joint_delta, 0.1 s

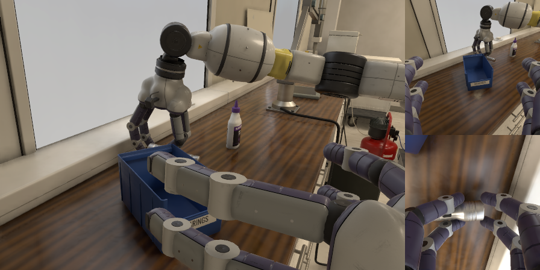R joints 90 15 -73 42 -107 91 -157, 1017 -285 50, 18 0 -98, 98 4 18, 32, tips 30 -29 233, 29 29 233, -29 30 233, -29 -29 234. L joints 23 32 -1 143 59 -67 92, 631 197 261, 71 -69 -13, -71 -70 -9, 202, tips 29 117 235, 29 -117 234, -29 -117 234, -29 117 234. Torso joints 587. Camera 597 515 432, 30 -89 -35, -94 -33 4

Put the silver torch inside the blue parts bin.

R517504518516491521523485t500505498i500492497m500490497r500511496 L503500499501500498503500 T498
